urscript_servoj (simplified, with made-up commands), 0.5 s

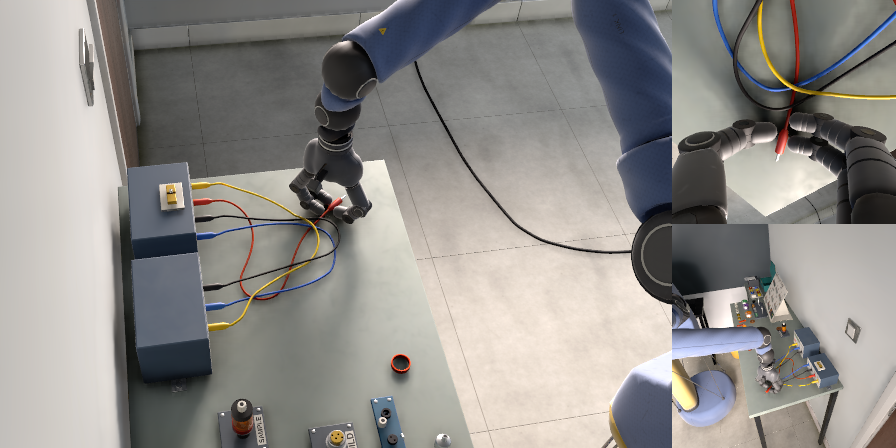R joints 29 117 -48 120 -64 13 161, 379 -740 3, 0 1 -100, 57 -82 -1, 13, tips 0 -20 159, 15 15 160, -15 16 160. Torso joints 566. Base. Camera 882 181 1248, -31 -55 -77, -90 42 6
servoj([0.5012, 2.0386, -0.8345, 2.0928, -1.1242, 0.2203, 2.8098])
rq_move(233)
set_thumb([0.000, -0.020, 0.159])
set_index([0.015, 0.015, 0.160])
set_middle([-0.015, 0.016, 0.160])
set_torso([0.566])
set_base([0.000, 0.000, 0.0000])

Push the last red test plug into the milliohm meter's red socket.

rq_move(251)
set_thumb([0.000, -0.018, 0.159])
set_index([0.015, 0.006, 0.160])
set_middle([-0.015, 0.013, 0.160])
set_base([0.000, 0.000, -0.0001])
